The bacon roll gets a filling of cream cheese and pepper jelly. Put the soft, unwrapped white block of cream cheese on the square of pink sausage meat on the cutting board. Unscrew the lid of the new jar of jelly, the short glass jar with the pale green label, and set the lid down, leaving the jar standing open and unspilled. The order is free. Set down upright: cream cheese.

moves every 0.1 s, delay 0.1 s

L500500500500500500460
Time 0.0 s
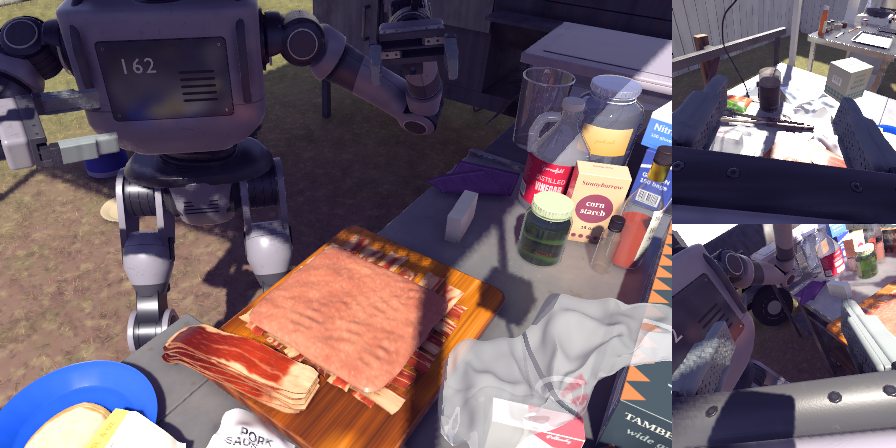C536 R420586431585507553550526417094e336624447 L526569434492507401401511509094e546625526

L500500500500500500460
L500500500500500500460
hold
L500500500500500500460
hold
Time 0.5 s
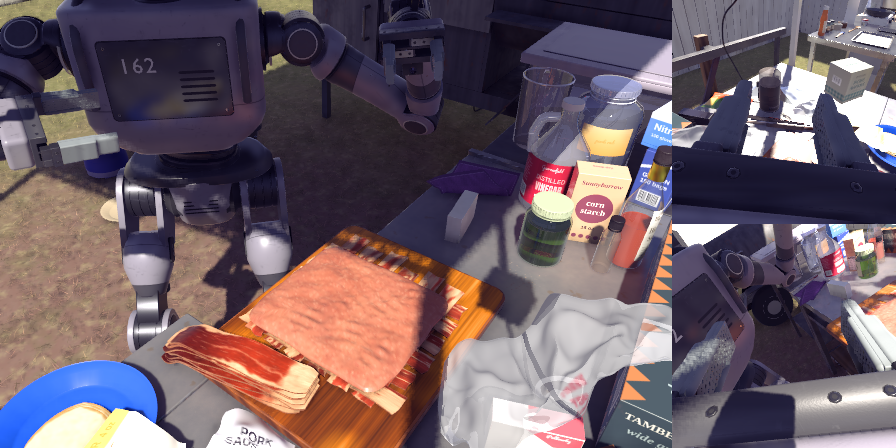C536 R420586431585507553550526417094e336624447 L526569434492507401401511509045e546625526

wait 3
L499501499
L498502498501501502500
L495504496503501504500
L493506493505502506500
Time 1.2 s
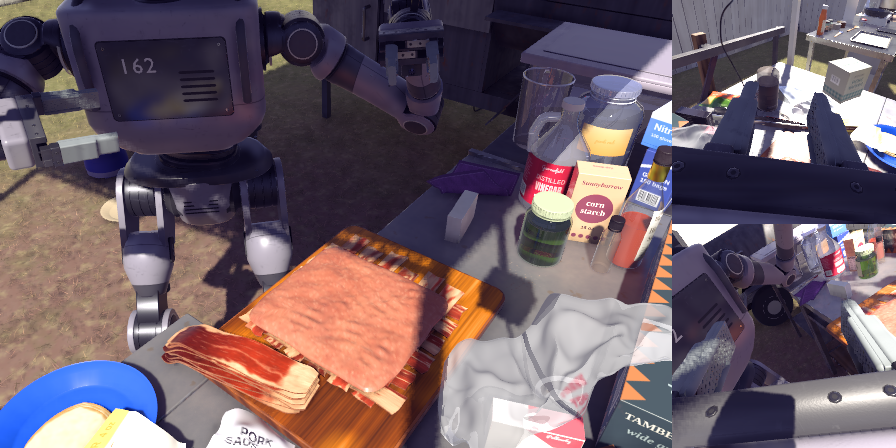C536 R420586431584507553550526417094e336624447 L526569433491508401401509510044e546625526

L491509491507502508500e504494492
L490511489508502510500e504493490
L488514488510502511500e505492491
L486517488512502512500e506489491
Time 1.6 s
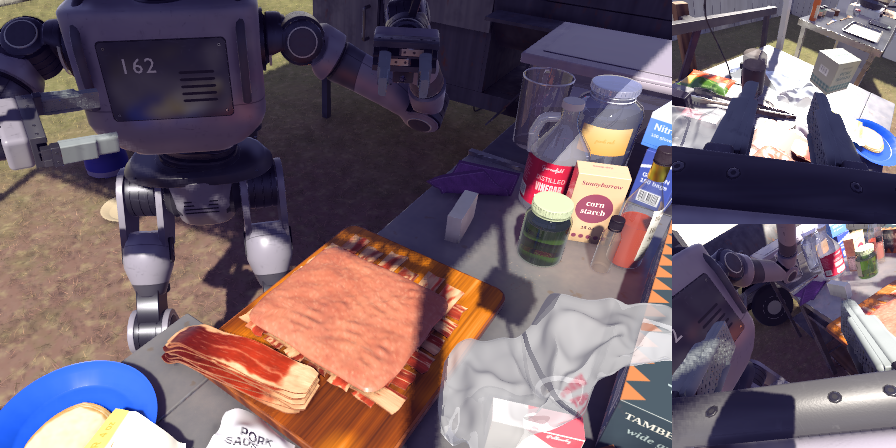C536 R420586431584507553550526417094e336624447 L521574429486519403401494513044e548621522

L486520488513501514500e505488490
L487523489515499514500e506486491
L488525489517497515500
L491528491519495515500
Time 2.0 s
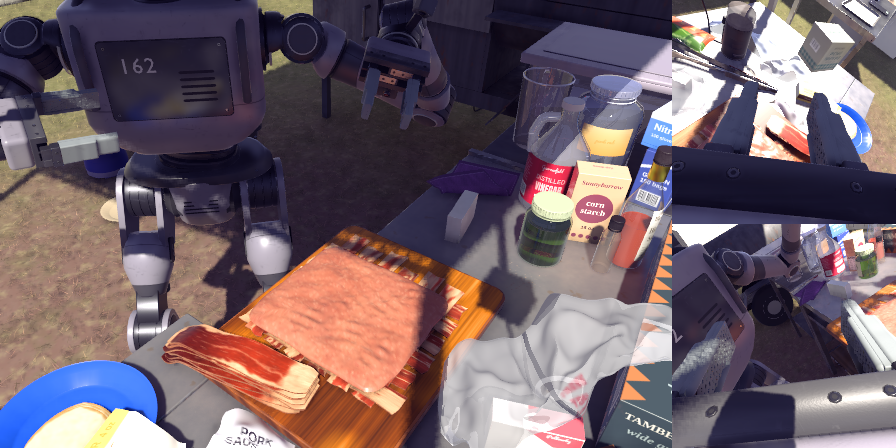C536 R420586431585507553550526417094e336624447 L516582424482533407404474510044e550617519

L494531493520493515500
L498533495521490515500e507479495
L502534498522486515500e507477496
L508535502523482514500e507476498
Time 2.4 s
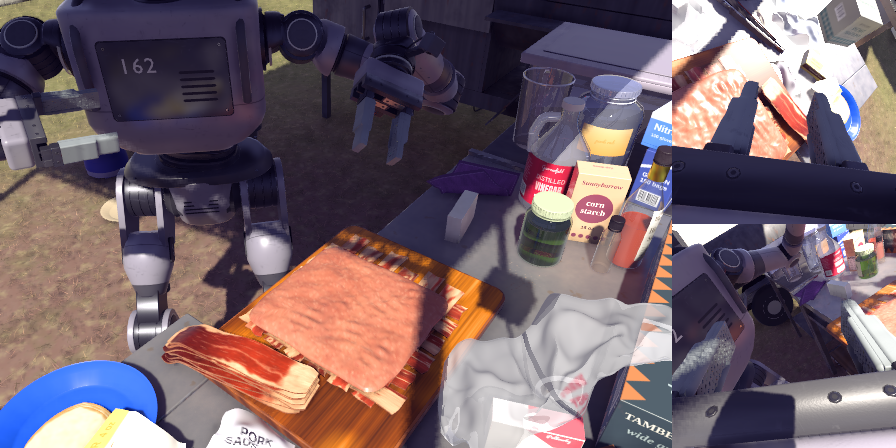C536 R420586431585507553550526417094e336624447 L514595421483555419412454487044e553609516

L514537506523479513500e506479501
L520537509522476512500e505478502
L524536513521473511500e504480503
L529535518520470510500e503480505
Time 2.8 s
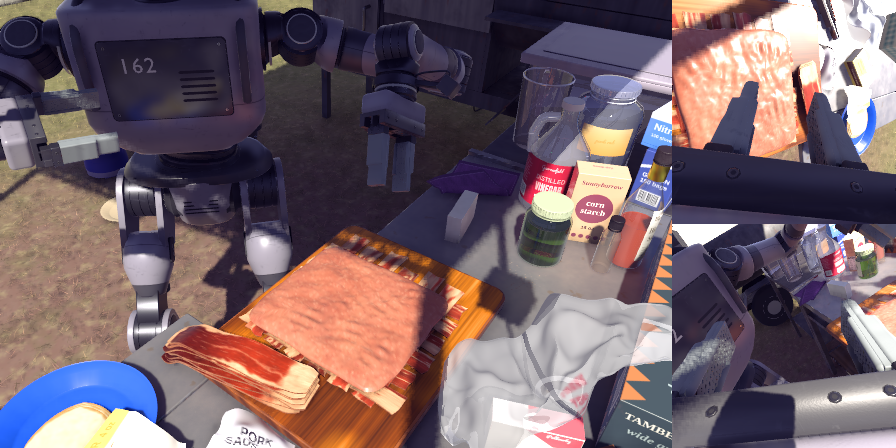C536 R420586431585507553550526417094e336624447 L522612425496579439436451441044e556598517

L532533522519468509500e503481508
L536531526518465508500e503482510
L537529530517464506500e503484512
L537527533515464505500e501488512
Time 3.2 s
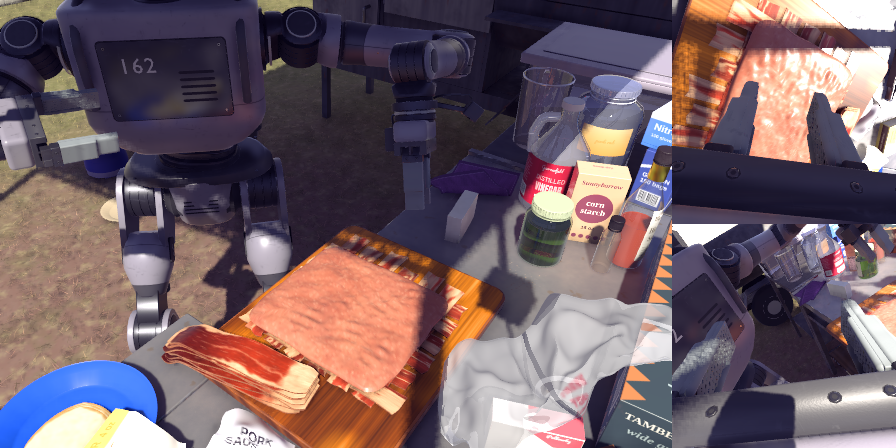C536 R420586431585507553550526417094e336624447 L536626435509593464479466408044e557590521

L536525536514463504500e502490513
L534523538513464503500e501491513
L531519538512465502500e500492514
L528518539511466501500e499493514
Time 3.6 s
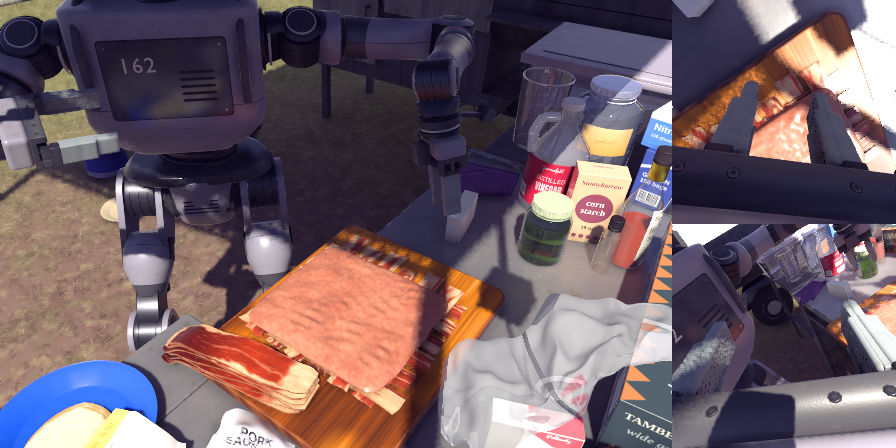C536 R420586431585507553550526417094e336624447 L550635451517598489531484406044e557586527

L525517539510468500500e499494514
L521515537509471500500e499494513
Re500500500 L518512534508474499500e499499512
L515511531507477499500e500500511
